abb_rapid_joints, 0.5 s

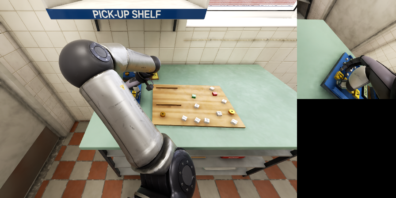R joints 136 6 -77 111 81 -83 -129, 328 -440 54, 0 0 -100, 95 32 0, 30, tips 13 18 104, 20 61 105, 6 61 105, -8 34 52. Torso joints 587. Base. Head -67 45. Camera 82 -77 463, 28 -65 -70, -92 -39 0
MoveAbsJ [136.0,6.1,-76.6,111.0,80.6,-83.0,-129.1], vmax, fine, tool0;
g_MoveTo 30.2;
Set_thumb [12.8,17.9,104.4];
Set_index [20.3,60.6,105.4];
Set_middle [5.6,60.8,105.2];
Set_ring [-8.0,33.9,51.9];
Set_torso [587.2];
Set_base [0.0,0.0,0.0];
Set_head [-66.9,44.6];

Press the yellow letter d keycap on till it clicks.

MoveAbsJ [136.1,5.4,-77.5,110.6,80.1,-84.1,-128.2], vmax, fine, tool0;
g_MoveTo 30.3;
Set_thumb [12.9,18.5,104.4];
Set_index [20.3,60.8,105.4];
Set_middle [5.6,60.6,105.2];
Set_ring [-8.0,34.2,55.1];
